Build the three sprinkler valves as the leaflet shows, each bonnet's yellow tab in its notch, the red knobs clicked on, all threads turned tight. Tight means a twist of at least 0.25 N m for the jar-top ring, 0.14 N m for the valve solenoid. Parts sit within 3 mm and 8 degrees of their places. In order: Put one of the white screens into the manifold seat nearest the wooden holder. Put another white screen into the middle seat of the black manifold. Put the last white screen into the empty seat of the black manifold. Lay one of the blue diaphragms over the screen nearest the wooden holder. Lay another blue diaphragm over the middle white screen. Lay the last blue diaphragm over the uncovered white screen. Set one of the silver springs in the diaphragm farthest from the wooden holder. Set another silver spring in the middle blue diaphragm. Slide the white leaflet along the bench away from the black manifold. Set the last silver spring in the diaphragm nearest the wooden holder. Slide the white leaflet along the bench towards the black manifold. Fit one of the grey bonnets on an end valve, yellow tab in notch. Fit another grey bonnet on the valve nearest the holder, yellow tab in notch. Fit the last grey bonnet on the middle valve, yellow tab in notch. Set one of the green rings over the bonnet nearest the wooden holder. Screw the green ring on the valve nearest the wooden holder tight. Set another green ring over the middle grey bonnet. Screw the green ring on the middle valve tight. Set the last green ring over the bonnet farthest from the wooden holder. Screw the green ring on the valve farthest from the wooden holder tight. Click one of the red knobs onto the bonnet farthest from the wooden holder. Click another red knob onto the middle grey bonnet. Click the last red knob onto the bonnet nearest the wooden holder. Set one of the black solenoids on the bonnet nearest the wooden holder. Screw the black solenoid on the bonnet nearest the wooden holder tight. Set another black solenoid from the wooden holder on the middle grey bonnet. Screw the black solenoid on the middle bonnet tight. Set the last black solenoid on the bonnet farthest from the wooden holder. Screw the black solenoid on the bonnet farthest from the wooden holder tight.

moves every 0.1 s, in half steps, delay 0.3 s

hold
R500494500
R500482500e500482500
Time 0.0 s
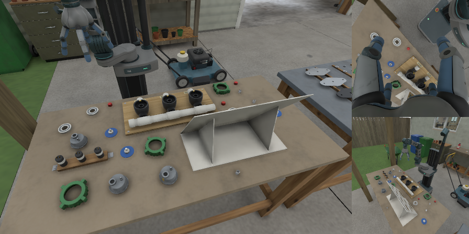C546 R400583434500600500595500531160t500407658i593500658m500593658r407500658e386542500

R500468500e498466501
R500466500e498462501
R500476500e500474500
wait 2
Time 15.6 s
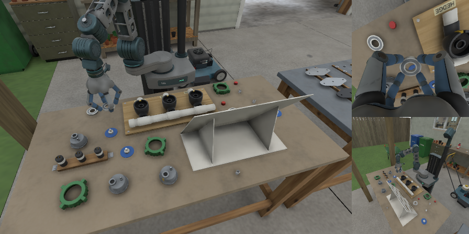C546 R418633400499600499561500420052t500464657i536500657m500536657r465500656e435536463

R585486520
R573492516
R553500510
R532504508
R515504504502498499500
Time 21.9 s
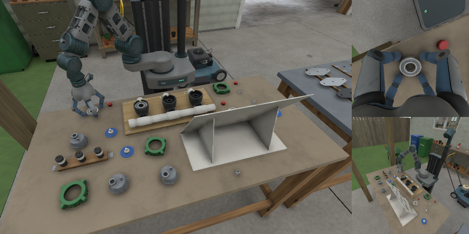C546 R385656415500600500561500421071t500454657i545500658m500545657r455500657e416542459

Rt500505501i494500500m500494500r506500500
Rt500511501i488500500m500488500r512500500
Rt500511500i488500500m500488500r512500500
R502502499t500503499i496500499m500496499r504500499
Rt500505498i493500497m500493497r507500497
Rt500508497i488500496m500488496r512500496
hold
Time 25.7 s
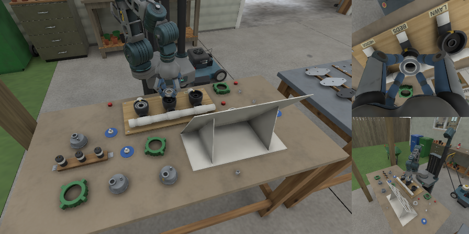C546 R485628417500600500561500421052t500463657i536500657m500535657r465500657e442536467

R500526500
R500520500
R500514500
R500508500
R500504500
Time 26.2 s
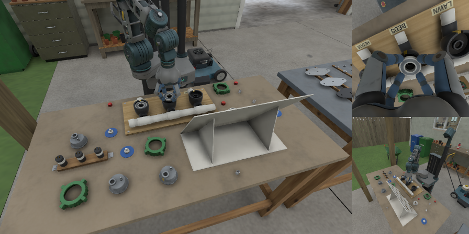C546 R485635417500600500561500421052t500463657i536500657m500535657r465500657e444535465

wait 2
Rt500505499i491500497m500492497r509500497
Rt500502499i497500499m500497499r503500499
Rt500499500i501500500m500501500r499500500
Rt500497500i503500500m500503500r497500500
Rt500495500i505500500m500505500r495500500
Rt500493500i507500500m500508500r492500500
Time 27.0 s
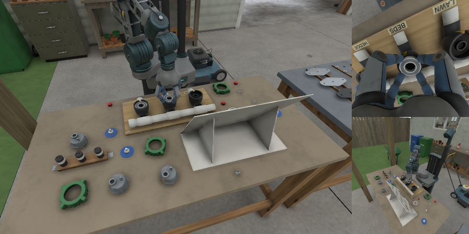C546 R485637417500600500561500421054t500463657i536500657m500536657r464500657e445535464

Rt500495500
Rr496500500
hold
hold
R503488501t500497500i503500500m500503500r497500500
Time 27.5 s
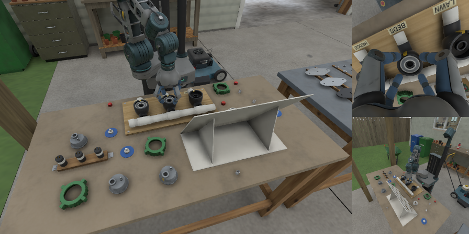C546 R485637417500600500561500421069t500455657i544500657m500544657r456500657e445535464

R509474499
R535472496500498500500
R564478495500494500500
R587486493500492500500
R598490492500492500500
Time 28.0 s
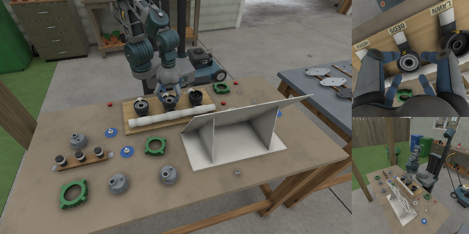C546 R487634417500600500561500421075t500453657i547500657m500547657r453500657e444535465

R601492490500492500500
R603496492500492500500e567506453
R603500492500492500500
R599502494499492498500
R604506490501492497500
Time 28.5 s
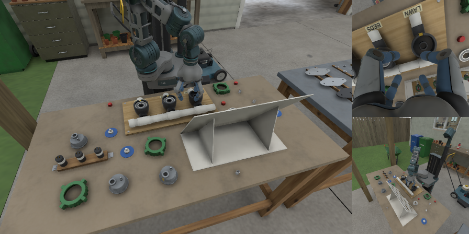C546 R512631415499600500567501425076t500452657i547500657m500547657r453500657e457535455

R603508492501492497500
R600510491499492498500
R600514491499492498500
R600522491499492498500
R595530492499492498500
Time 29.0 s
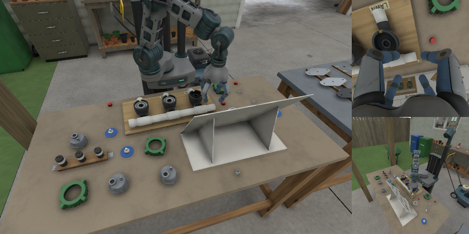C546 R539632412499600501572501431076t500452657i547500657m500547657r453500657e478538444

R579536493499492498500
R562540495499492498500
R534536497499492498500
R513528498499494498500
R503514501499496498500
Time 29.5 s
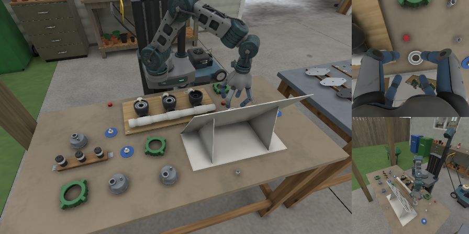C546 R563639410499600501577501436076t500452657i547500657m500547657r453500657e502545438

R500504500
hold
hold
R500512500
R500524500t500503500i495500499m500495499r505500499
R500534500t500502500i498500500m500498500r502500500
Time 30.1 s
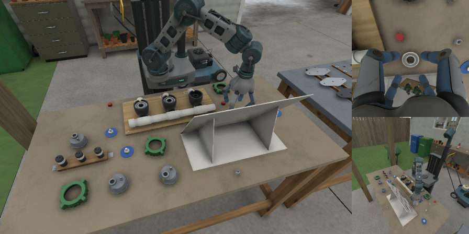C546 R567644410500600500579500439076t500452657i547500657m500547657r453500657e507548436

R500538500t500502500i496500500m500496500r504500500
R500536500t500500501i500500501m500500501r500500501
R499530498i501500501m500501501
R499520498
R500510500i501500500m500501500r499500500
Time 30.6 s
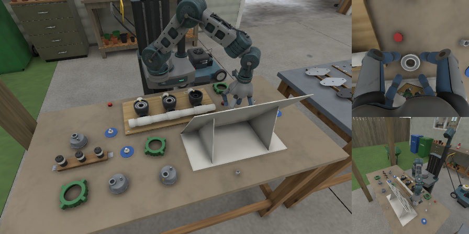C546 R567651410500600500579500439071t500454657i544500657m500544657r455500657e510550435

R500504500
R500502500
hold
hold
Rt500513500i488500500m500488500r512500500
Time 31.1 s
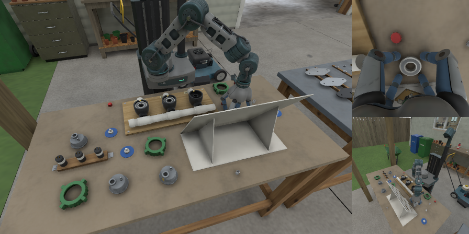C546 R567656410500600500579500439072t500454658i545500658m500545657r455500658e511552434

hold
Rt500506500i496500500m500495500r504500500
Rt500505498i493500498m500493498r507500498
Rt500507497i489500496m500489496r511500496
Rt500509497i486500496m500487496r513500496
Ri488500496m500487496
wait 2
R500488500
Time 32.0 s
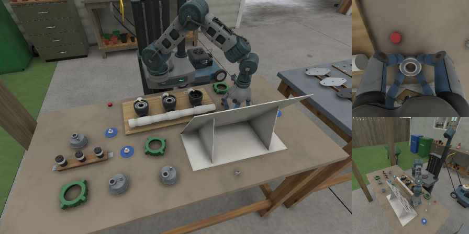C546 R567656410500600500579500439052t500465657i535500657m500536657r465500657e511552434

R498470501
R492448503
R483434507
R461430514
R437434521
R423442525
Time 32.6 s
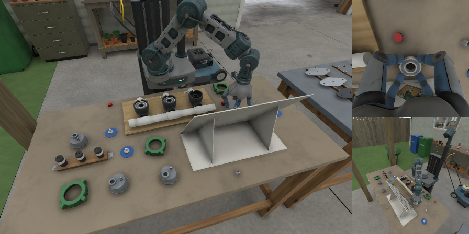C546 R566650410500600500579500439051t500465657i535500657m500536657r465500657e508549436

R417452527
R414462529
R409466530
R407472531
R409478532
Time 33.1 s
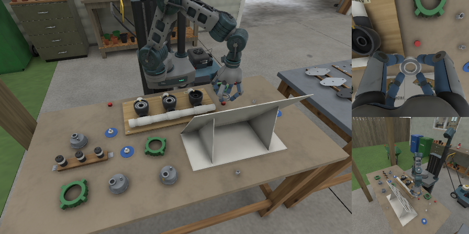C546 R550633416501600500579499439051t500465657i535500657m500536657r465500657e489540443

R416488530
R429496523
R452506515
R472512509
R488508503
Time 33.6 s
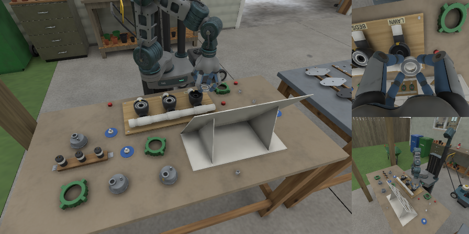C546 R526626424501600500579499439051t500465657i535500657m500536657r465500657e465535452

hold
R500500500
hold
R500502500
R500512500
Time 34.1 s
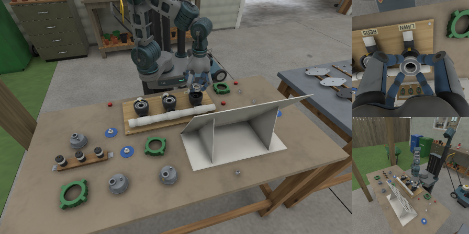C546 R519628426500600500579500439051t500465657i535500657m500536657r465500657e459535455

R500522500
R500528500
R500530500
R500526500
R501522502
R501514502
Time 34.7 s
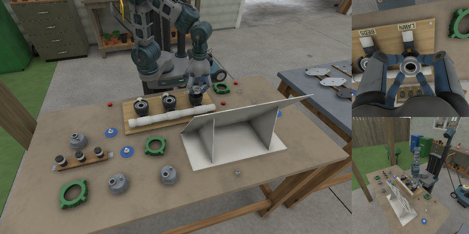C546 R519632426500600500579500439051t500465657i535500657m500536657r465500657e460535454

R500508500
hold
hold
R500500500
hold
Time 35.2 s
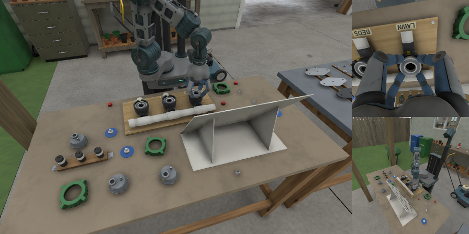C546 R519637426500600500579500439051t500465657i535500657m500536657r465500657e463535453

Rt500505498i491500497m500491497r509500497
Rt500502499i497500499m500497499r503500499
Rt500499500i501500500m500501500r499500500
Rt500497500i503500500m500503500r497500500
Rt500495500i505500500m500505500r495500500
Rt500492500i508500500m500508500r491500500
Ri506500500m500506500r494500500
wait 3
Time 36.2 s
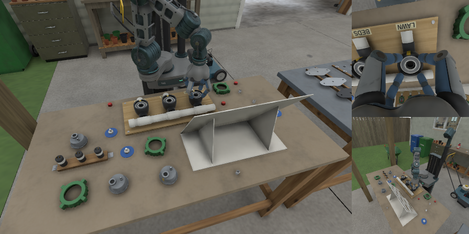C546 R519637426500600500579500439063t500459657i541500657m500541657r459500657e463535453

R497488499t500505500i495500500m500495500r505500500
R491476494t500511500i489500500m500489500r511500500
R473472475t500511500i489500500m500489500r511500500
R453476455t500511500i489500500m500489500r511500500
R436484440t500501500i498500500m500499500r501500500
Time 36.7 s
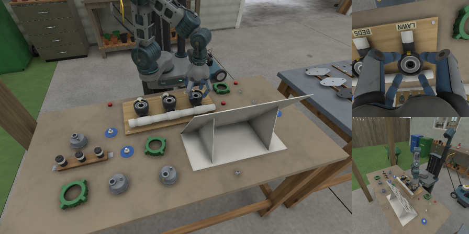C546 R519637426500600500579500439068t500456657i544500657m500544657r457500657e462535453

R427488431t500504499i494500498m500494498r506500498
R423490429t500504500i495500500m500496500r504500500
R424492430t500504501i496500501r503500501
R424494430t500503501i497500501m500498501r502500501
R423496429t500501500i499500500m500499500r501500500
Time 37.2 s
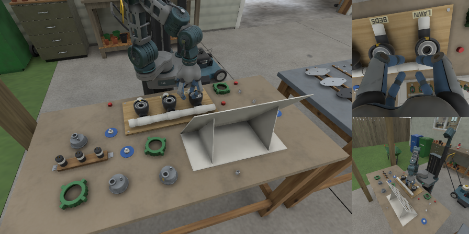C546 R506631414500600501579500439045t500468657i532500657m500532657r468500657e455535455

R423498429t500505498i493500498m500493498r507500498e488508474
R426500429t500501500i499500500m500498500r502500500
R424502430
R425502427t500498501r498500501
R425504427
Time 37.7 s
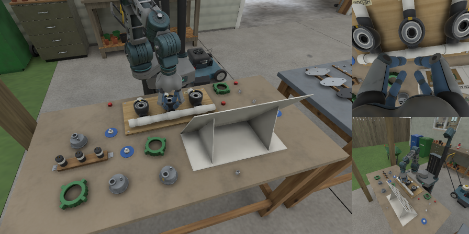C546 R485629394500600501580500439034t500474657i526500657m500527657r473500657e452536452

R424508430i501500500
R426510429
R426512429
R426518429
R428524432
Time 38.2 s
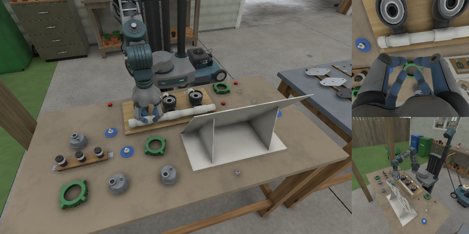C546 R464630375500600501580500439033t500474658i526500657m500526657r474500657e449539440

R439532442
R453536455
R474532472
R488526486
R498514494
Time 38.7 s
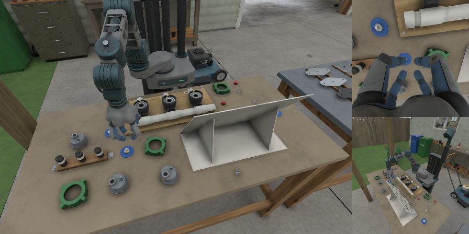C546 R445636357500600501579500439033t500473658i526500657m500526657r474500657e444547425

hold
hold
R501500502
R501504502t500505500i496500500m500496500r505500500
R500518500
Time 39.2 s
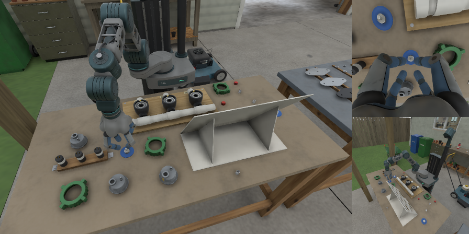C546 R441642353500600500579500439033t500473658i526500657m500526657r474500657e443551420

R502536499t500505500i496500500m500496500r505500500
R502546499t500501500r501500500
R501544502t500504498i495500498m500496498r505500498
R501532502t500502500i497500500m500498500r502500500
R500520500t500503499i497500499m500497499r504500499
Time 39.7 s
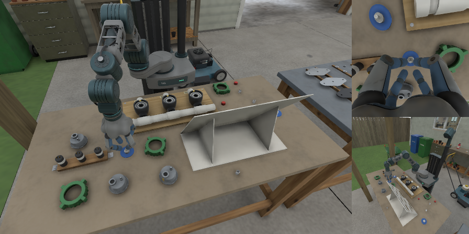C546 R441646353500600500579500439025t500478658i523500657m500522657r478500657e443552419

Rt500504498i494500497m500493497r507500497e494508502
Rt500499501i501500501m500502501r499500501
Rt500501500i498500500m500499500r502500500
Rt500503499i495500498m500496498r505500498
Rt500504500i498500501m500498501r503500501
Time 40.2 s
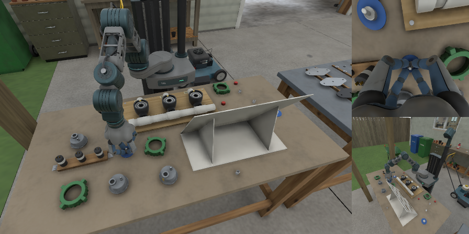C546 R441653353500600500579500439016t500482656i518500656m500518656r483500656e443555417

Rt500502501i499500502m500499502
Rt500502501i500500502r500500502
Rt500503501i497500501m500497501r503500501
Rt500504500i496500500m500496500r504500500
Rt500504500i495500500m500495500r505500500
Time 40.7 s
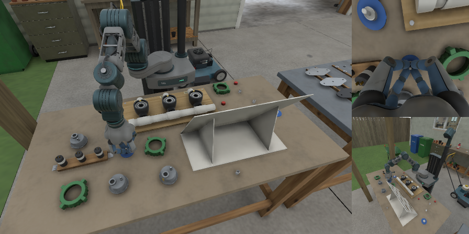C546 R441653353500600500579500439012t500485657i515500657m500516657r486500657e442555417

Rt500505500i497500500m500495500r503500500
Rt500501499i498500499m500498499r502500499
Rt500504497i493500496m500494496r507500496
Rt500507495i488500493m500490493r512500493
Rt500508496i487500493m500488493r513500493
hold
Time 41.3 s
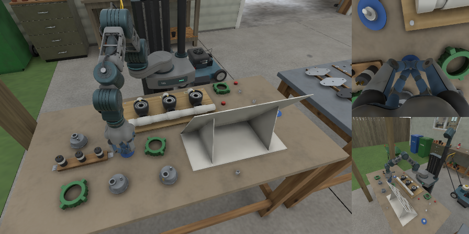C546 R441653353500600500579500439005t500488658i513500658m500513658r488500658e442555417

hold
R501486502
R501470504t500507496
R502452518
R507442536
R511438560
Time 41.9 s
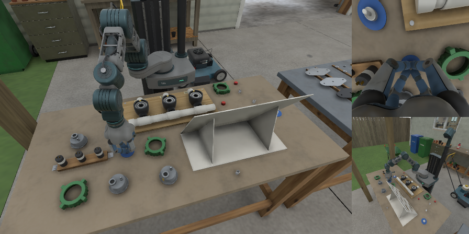C546 R441652353500600500579500439003t500490657i512500657m500512657r490500657e442554417

R515440577
R515448587
R516458593
R517464594
R518468596
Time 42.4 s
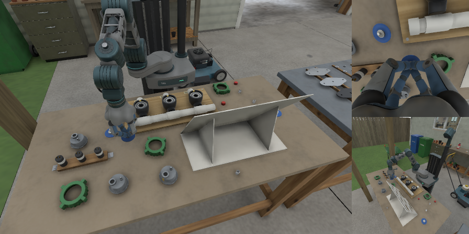C546 R443637365500600499579500439003t500490657i512500657m500512657r490500657e442544432

R518474599
R518480599
R516488588
R514496575
R510506551
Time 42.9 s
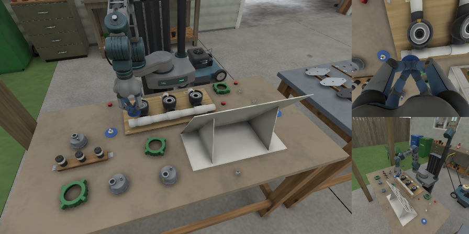C546 R448628390500600499579500439003t500490657i512500657m500512657r490500657e441536458

R506510530
R503508512
hold
hold
hold
